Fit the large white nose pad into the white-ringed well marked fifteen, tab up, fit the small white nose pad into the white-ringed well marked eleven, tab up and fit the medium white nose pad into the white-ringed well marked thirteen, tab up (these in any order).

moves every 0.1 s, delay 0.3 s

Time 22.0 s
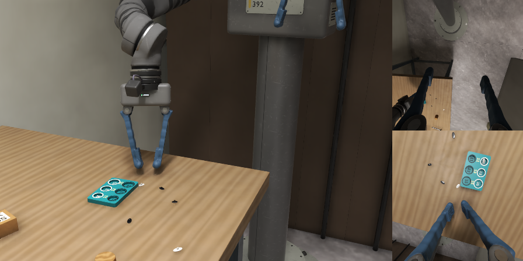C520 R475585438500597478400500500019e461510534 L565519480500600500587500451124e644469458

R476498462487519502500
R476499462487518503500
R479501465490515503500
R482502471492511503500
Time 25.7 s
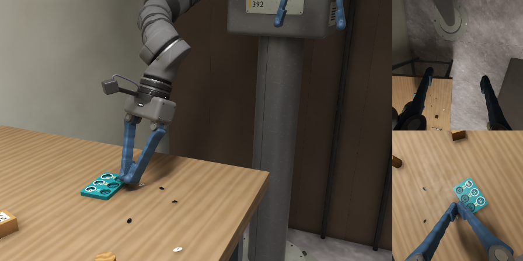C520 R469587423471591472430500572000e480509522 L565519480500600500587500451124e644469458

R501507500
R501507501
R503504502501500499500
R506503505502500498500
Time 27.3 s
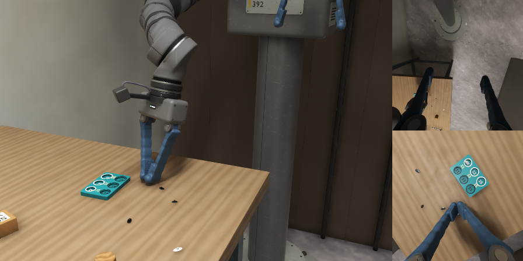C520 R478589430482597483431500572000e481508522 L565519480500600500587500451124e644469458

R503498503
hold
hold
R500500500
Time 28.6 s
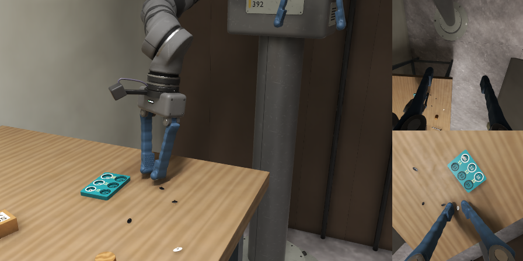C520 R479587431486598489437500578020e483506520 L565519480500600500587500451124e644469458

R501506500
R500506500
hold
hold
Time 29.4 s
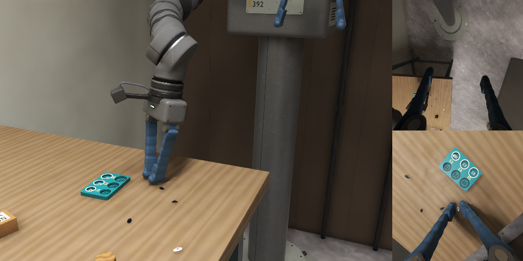C520 R479589432483598490448500586012e487507519 L565519480500600500587500451124e644469458

R500505500500500500494
R500505500500500500494
hold
R500503500500500500495
hold
R500502500
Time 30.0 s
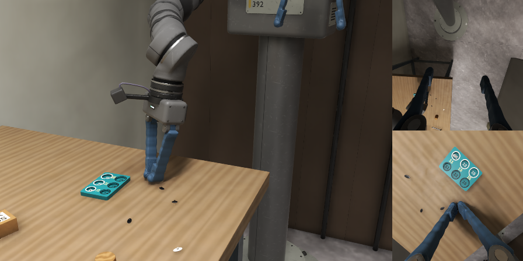C520 R479589432484598490448500586003e487508519 L565519480500600500587500451124e644469458

hold
hold
hold
hold
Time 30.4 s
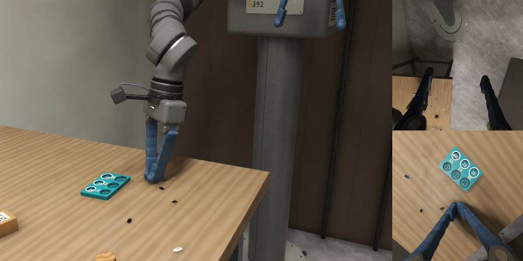C520 R479590432484598490448500586000e487508519 L565519480500600500587500451124e644469458

R500501500
R500500500
R500498500
R500496500500499500500
R497492498499495501500
R493490496498490502500
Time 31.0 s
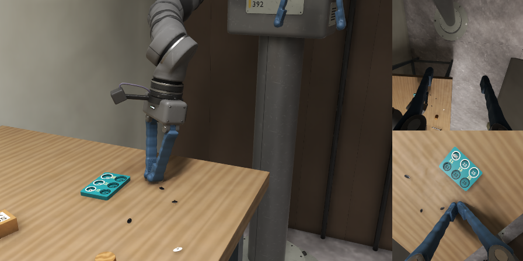C520 R479590432484598490448500586000e487508519 L565519480500600500587500451124e644469458

R483489491497486503500
R471491487497483504500
R459494484495482505500
R451497484493481507500
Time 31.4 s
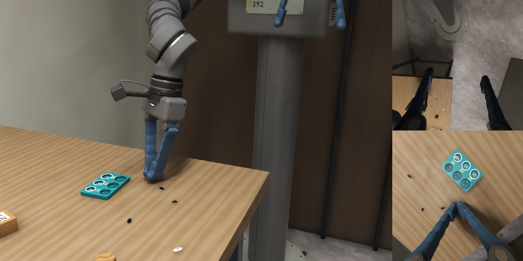C520 R478587431483598488443500582000e484506520 L565519480500600500587500451124e644469458

R450500487493481506500
R454501491494481505500
R464501494495481503500
R473501497497482502500
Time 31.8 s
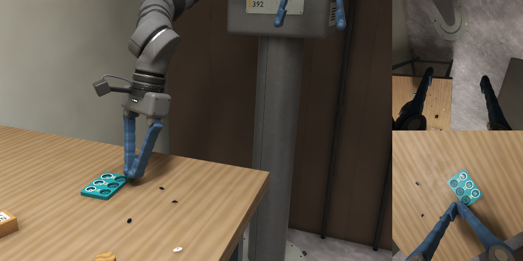C520 R465585426481596480428500569000e480506522 L565519480500600500587500451124e644469458

R483501498498485501500
R490500499499489501500
R495500500499493501500
R497500500
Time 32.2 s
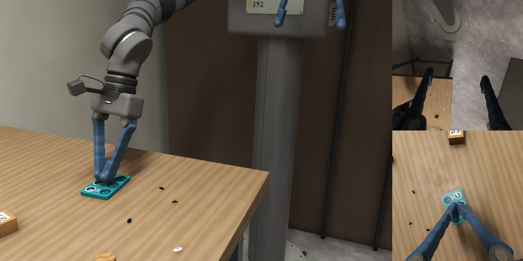C520 R454586425483594471415500553000e475507525 L565519480500600500587500451124e644469458

hold
hold
hold
hold
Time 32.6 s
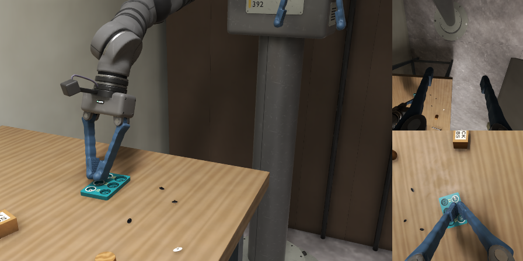C520 R452586424484594469411500546000e473507526 L565519480500600500587500451124e644469458

R500502500
R500503500
R500503500
R500502500500500500510
hold
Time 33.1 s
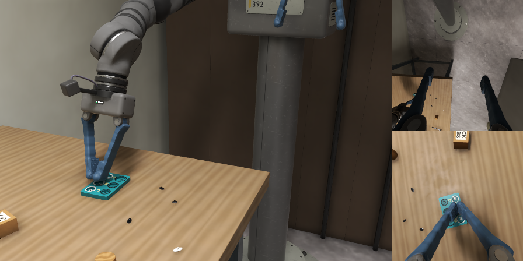C520 R452586424484594469411500546000e473508525 L565519480500600500587500451124e644469458

hold
R500501500500500500506
R500501500
hold
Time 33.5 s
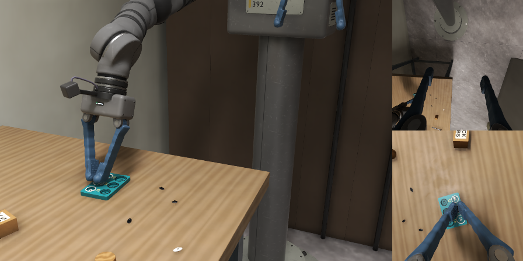C520 R452587424484594469411500546016e473508525 L565519480500600500587500451124e644469458

hold
hold
hold
hold
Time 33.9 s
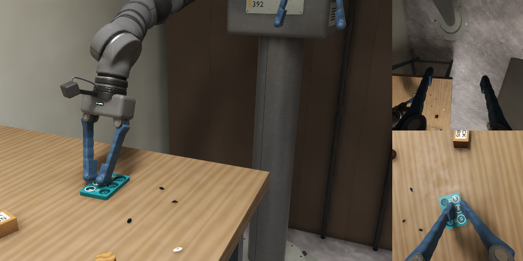C520 R452587424484594469411500546006e474508525 L565519480500600500587500451124e644469458

R500493502 L494503490502494499460
R500484505 L486506480504487498460
R498473514 L477510466508477497460
R496467525501500500540 L469513456511469496500
R494463540501500499540 L464516448512463497460
R493463554501500499540e436480551 L460518444513461498460
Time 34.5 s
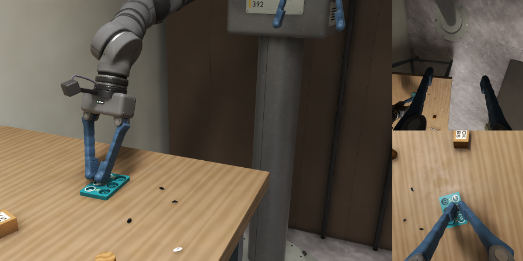C520 R452584425484594469411500546006e468506528 L562520476501600503591500458119e641470457

R492466564501500499540 L459520442513460500460
R492469569500500499540 L458521441513460501460
R492473571501500499538 L458523441513460503460
R492476572 L458524441512460505479
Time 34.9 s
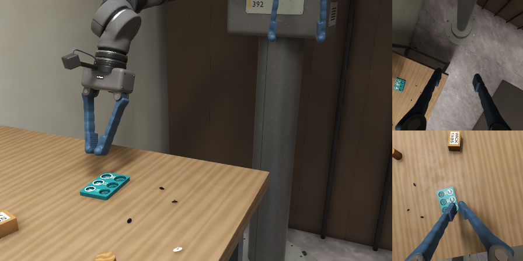C520 R450573438484594469411500546012e449499542 L551525460501598518600500496079e631476454

R492478573 L458526441512459506500e470534498
R491480573 L458527441511459508500
R491481573 L458529441510459509500
R491482573 L458530441509460510500
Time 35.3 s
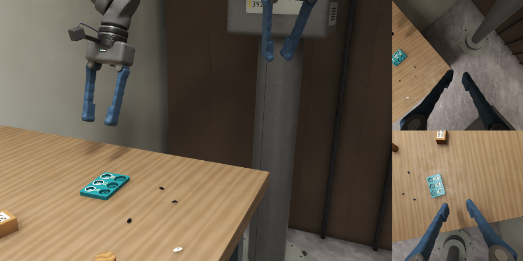C520 R448564460484594469411500546048e434494562 L537532442488594531592499539024e621484453

R492484568 L458532441508459511500
R493486561 L459533441507459513500
R494489549 L459535442506459514500
R496492538 L461537442504459514500
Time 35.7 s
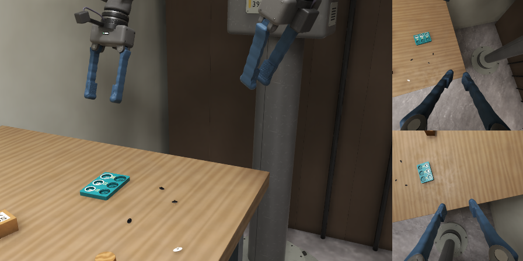C520 R445558483484594469411500546060e426491583 L524541423466588532567499575024e610494454

R497496524 L461540443502459515500
L462542443501458515500
L464544444499458516500
L466546446498458515500
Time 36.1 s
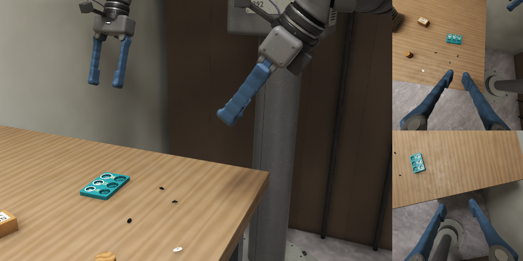C520 R443555498484594469411500546060e424489597 L511552405443580518529499596024e603504457

R500500500500500500500 L469546450496458515500
L473543455494458515500
L479538462493459514500e486543523
R500500500 L483531469491460514500
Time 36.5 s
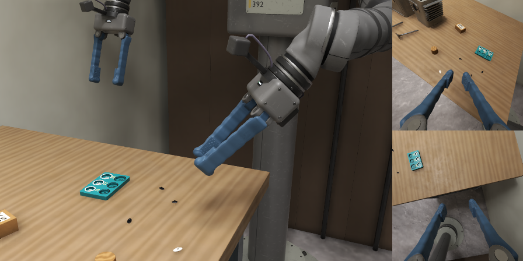C520 R443554500484594470411500546060e424489598 L500566388430570490485499599024e596516462

L486524476491464512500
L489518482491468511500
L491510488492476508500e479512516
L494505493494483506500e486502507
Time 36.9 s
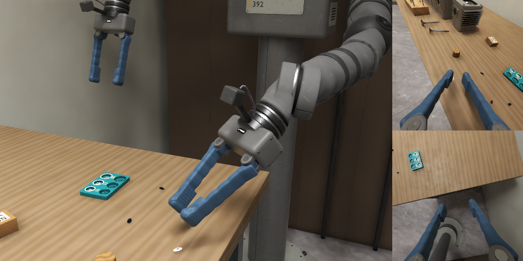C520 R443554500484594470411500546060e424489598 L494579376434560455444500583024e591527469

L496501496e493496501
L498500497497495502500e496495499
hold
hold
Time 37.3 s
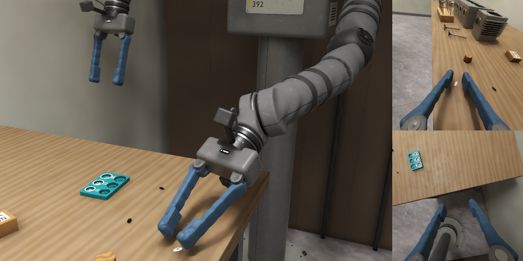C520 R443554500484594470411500546060e424489598 L492583373443550435424500565024e586530472

hold
hold
hold
L498504499500501500490
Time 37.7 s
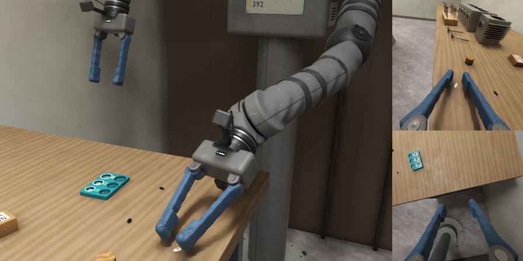C520 R443554500484594470411500546060e424489598 L492583372445549432422500563024e586529472

L497507497500502500500
L498508497
L500507498
L500506499
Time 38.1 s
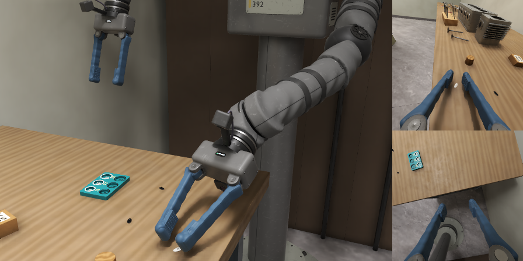C520 R443554500484594470411500546060e424489598 L491584372444549433423500564024e584528472

L500506500
hold
L501503499
hold
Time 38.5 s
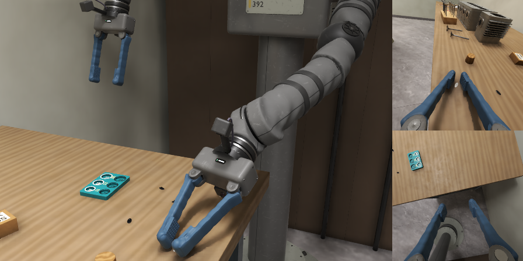C520 R443554500484594470411500546060e424489598 L491586371443548433424500565014e581527473

L500502500500500500486
hold
hold
hold
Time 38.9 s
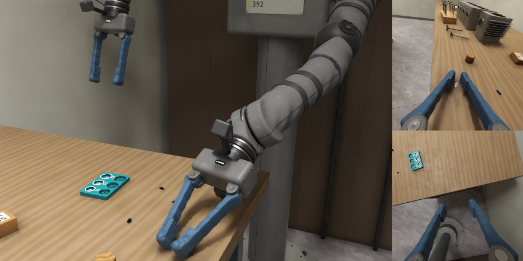C520 R443554500484594470411500546060e424489598 L491587371443548433424500565014e580527474

hold
hold
hold
hold
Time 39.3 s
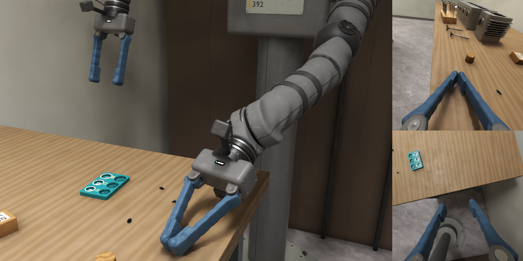C520 R443554500484594470411500546060e424489598 L491587371443548433424500565000e580527474

L503501500
L505501501
L506502503501499499500
L507501505502498499500
L506497507503497498500e522498488
L510500512505496496500e527489482
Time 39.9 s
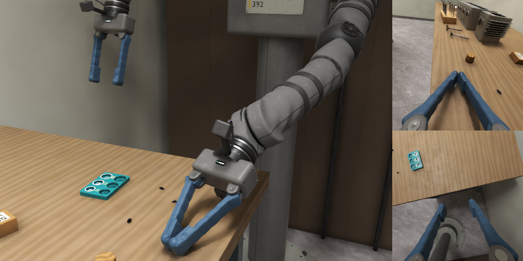C520 R443554500484594470411500546060e424489598 L492587372444548433424500564000e582528473

L515502516508494494500e528484479
L519505521511493492500e526484481
L521506524513492491500e521481483
L520503526515491490500e515476484
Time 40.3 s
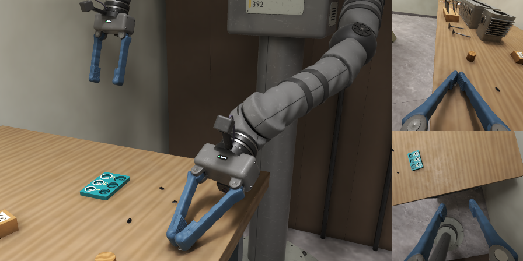C520 R443554500484594470411500546060e424489598 L494586375448553433421500561000e590527469

L520504528516490490500e509472485
L520504530518490489500e503470487
L520504531518490490500e499473490
L519504532519490490500
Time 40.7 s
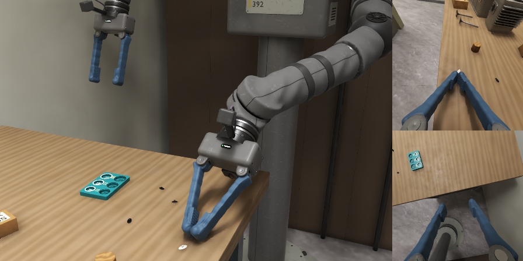C520 R443554500484594470411500546060e424489598 L500587382460567437415500553000e595520464

L518504533520490490500
L517504533521491490500
L515504533520491491500
L514504531519491492500
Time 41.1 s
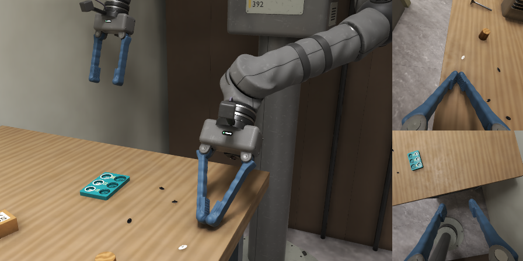C520 R443554500484594470411500546060e424489598 L506588391474581447410500543000e595512461

L511504528518492493500
L508503522515494494500
L505500515513496495500
L503497509511498496520
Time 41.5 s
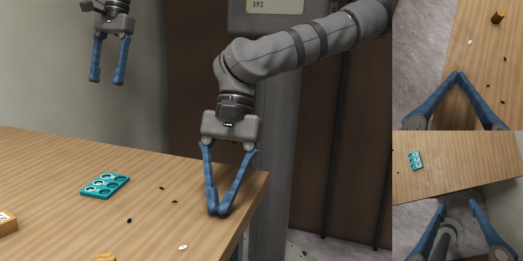C520 R443554500484594470411500546060e424489598 L511589400486592463406500534000e593509461

L502494507510499497500
L502490507510500497500
L501491508508500498500
L501495507507500498500
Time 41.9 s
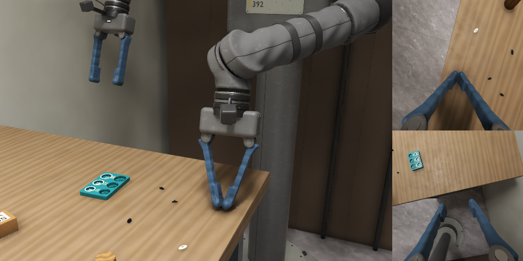C520 R443554500484594470411500546060e424489598 L513589405492597475405500531000e588507462

L501498505
hold
hold
hold
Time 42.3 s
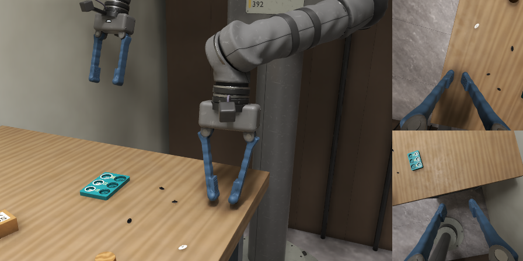C520 R443554500484594470411500546060e424489598 L513587407494598483405500531020e585505462

hold
L497499492495503501494
L492498485490505503500
L487498476485507505500
L483497472483509507500
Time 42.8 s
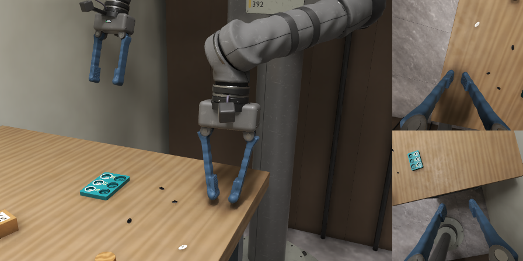C520 R443554500484594470411500546060e424489598 L513586407494598483405500532020e585505463

L482497468481509508500
L481497466481510509500
L480498466481510510500
L480498466481510511500
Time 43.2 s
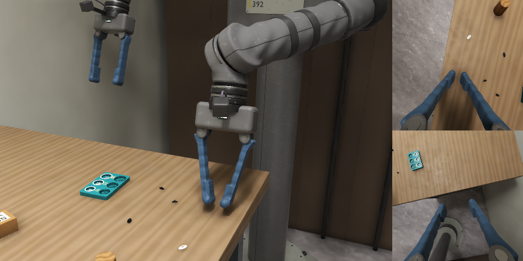C520 R443554500484594470411500546060e424489598 L508586399486594468408501540014e587506462

L480498466481510511500
L480499467481510511500
L480499468481510512500
L482500470482510512500
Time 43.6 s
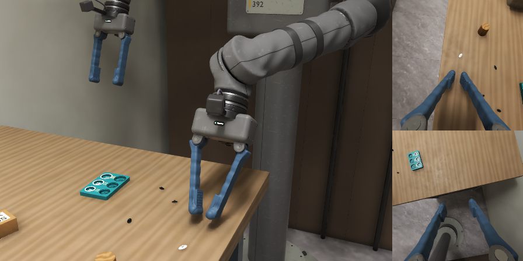C520 R443554500484594470411500546060e424489598 L502585388473583452413500549014e589510463

L484500473482510513500
L486500477483509513500
L489501482486508511500
L492500486489506508500
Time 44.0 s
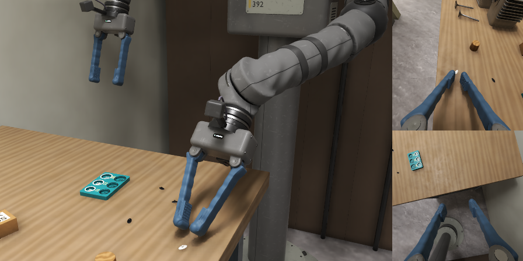C520 R443554500484594470411500546060e424489598 L496585378457569441419500559014e588516465

L495501491
L496501494
L497503496
L498505496499500501500
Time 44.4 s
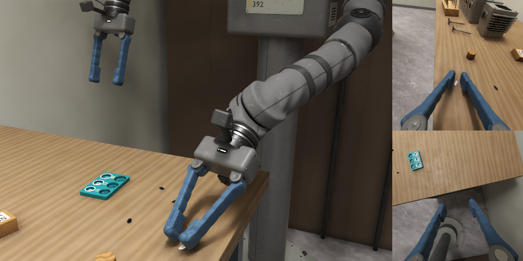C520 R443554500484594470411500546060e424489598 L493585373447556437423500564014e587521467

L499507498
L500507498
hold
hold
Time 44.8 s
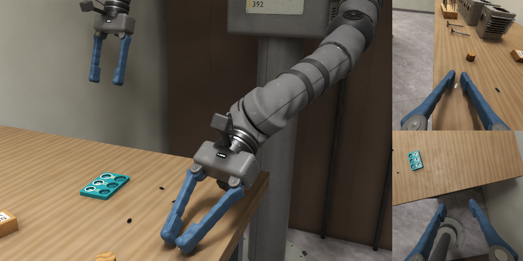C520 R443554500484594470411500546060e424489598 L492586372446554436424500565014e583522469

hold
L500502500500500500493
L500502500500500500493
L500502500500500500493
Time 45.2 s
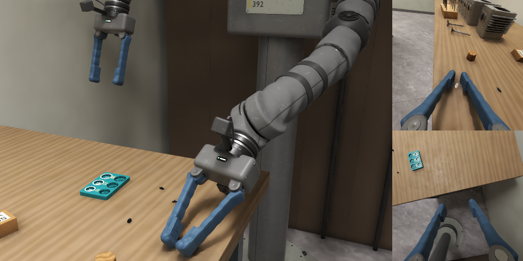C520 R443554500484594470411500546060e424489598 L492587372446554436424500565014e582522470

hold
L500502499500500500492
hold
hold
hold
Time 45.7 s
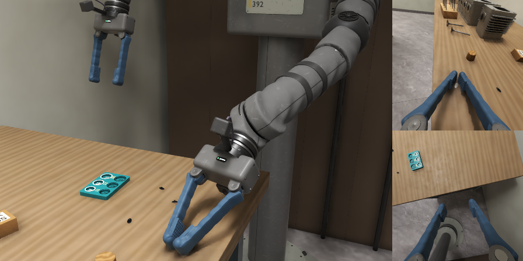C520 R443554500484594470411500546060e424489598 L492587372445554436424500565000e582522470

hold
L502502500501499499500
L503502502503499497500
L505503504506498495500
L507503507508497493500
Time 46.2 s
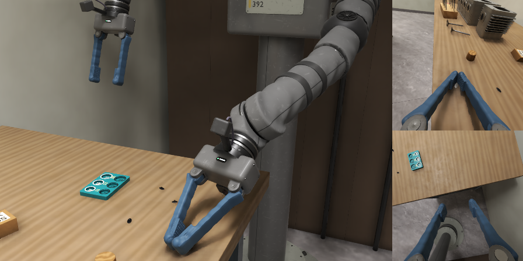C520 R443554500484594470411500546060e424489598 L492587372445554436424500565000e582522470

L508503509510497492500
L510504512511496491500
L512504514512496491500
L512504515512495492500
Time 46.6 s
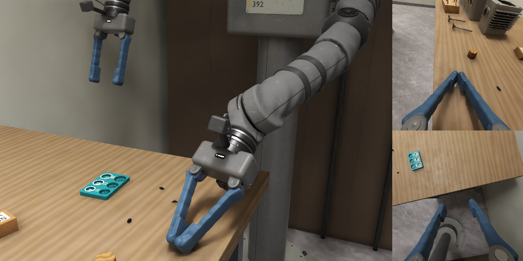C520 R443554500484594470411500546060e424489598 L494587373451562439422500563000e582519469

L512503515510495493500
L511503514508496494500
L508503510506497496500
hold
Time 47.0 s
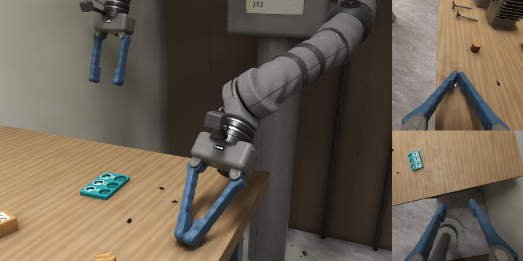C520 R443554500484594470411500546060e424489598 L497588378460573445419500559000e583515467

hold
hold
hold
hold
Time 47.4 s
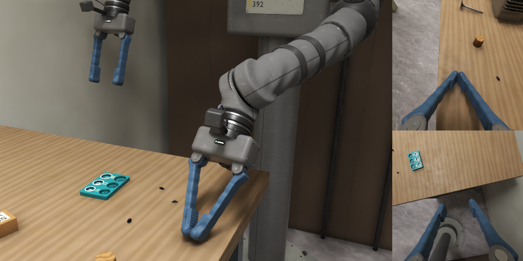C520 R443554500484594470411500546060e424489598 L499588380464577448418500557000e584514466

hold
hold
hold
hold
